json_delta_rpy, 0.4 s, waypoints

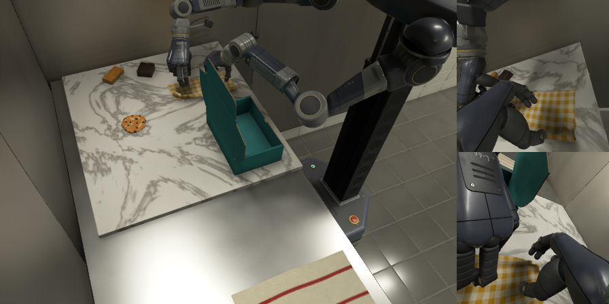R 565 -298 73, -6 11 -99, 55 83 6, 51, tips 15 14 125, 24 80 125, 6 80 125, -10 40 66, -21 39 59. L 449 -268 73, -7 -9 -99, -44 90 -5, 50, tips 15 -14 125, 23 -79 125, 6 -80 125, -10 -40 66, -22 -39 59. Base. Camera 914 749 986, -29 -57 -77, -90 43 2

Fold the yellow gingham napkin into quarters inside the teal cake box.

{"right": {"position": {"x": -36.9, "y": -27.1, "z": -6.2}, "rotation": {"roll": 4.5, "pitch": 5.9, "yaw": -25.7}, "grip": 0.52, "thumb": {"thumb_x": -0.1, "thumb_y": -0.2, "thumb_z": -0.7}, "index": {"index_x": -0.6, "index_y": -0.7, "index_z": 0.7}, "middle": {"middle_x": -0.1, "middle_y": 0.2, "middle_z": -0.1}, "ring": {"ring_x": 0.0, "ring_y": -0.1, "ring_z": 0.0}, "little": {"little_x": 0.1, "little_y": 0.0, "little_z": 0.0}}, "left": {"position": {"x": 35.8, "y": -2.0, "z": -6.5}, "rotation": {"roll": -4.3, "pitch": 5.9, "yaw": 26.4}, "grip": 0.52, "thumb": {"thumb_x": 0.1, "thumb_y": 0.1, "thumb_z": -0.1}, "index": {"index_x": 0.0, "index_y": 0.7, "index_z": 0.2}, "middle": {"middle_x": 0.0, "middle_y": -0.1, "middle_z": 0.0}, "ring": {"ring_x": 0.0, "ring_y": 0.0, "ring_z": 0.1}, "little": {"little_x": 0.4, "little_y": -0.2, "little_z": -0.3}}, "base": {"forward": -0.1, "left": -0.1, "turn_left": 0.0}}
